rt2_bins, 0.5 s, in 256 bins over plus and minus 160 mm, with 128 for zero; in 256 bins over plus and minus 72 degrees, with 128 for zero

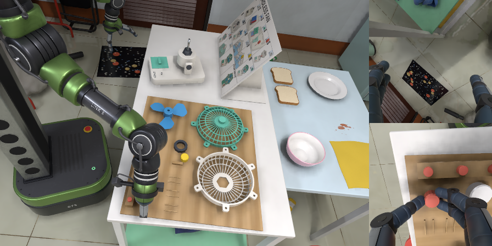R 325 -602 829, 2 5 -100, 34 94 5, 15, tips 0 -16 143, 12 16 146, -12 16 146. L 420 307 720, 37 11 -92, -89 -25 -39, 126, tips 0 75 145, 12 -74 147, -12 -74 147. Base. Camera 258 -885 1578, 28 55 -79, 94 -32 11

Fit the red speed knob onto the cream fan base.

0 152 194 159 128 128 143 255 128 126 130 128 129 129 128 129 129 128 128 128 128 128 128 0 128 128 128 128 128 128 128 128 128 128 128 128
